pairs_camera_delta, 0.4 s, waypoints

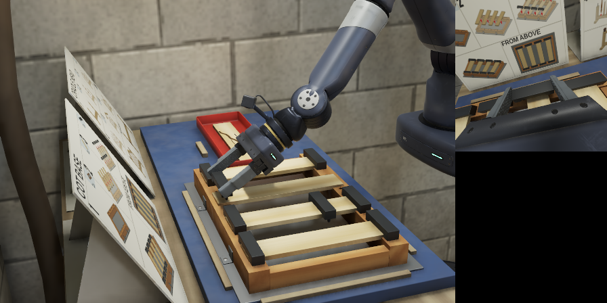R -14 55 1160, -78 63 3, -26 -38 89, 79. Base. Camera 617, -4 -92 -39

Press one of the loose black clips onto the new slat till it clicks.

position x=-2 y=+7 z=+6 rotation rx=+0.0 ry=+0.0 rz=+0.1 grip=-11 | base forward=+0 left=+0 turn_left=+0.0
